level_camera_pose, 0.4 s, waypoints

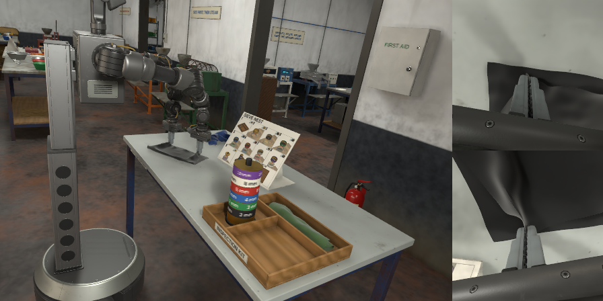R -78 626 1689, 0 100 0, -85 0 53, 2. L -255 625 1796, 0 100 0, 85 0 -53, 2. Base. Camera 654, 4 34 94, 99 -12 0
R481656672500600500415500553002 L436656699500600500585500447002 B500500500

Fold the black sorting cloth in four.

R481659674500600500415500552000 L438659700500600500585500447000
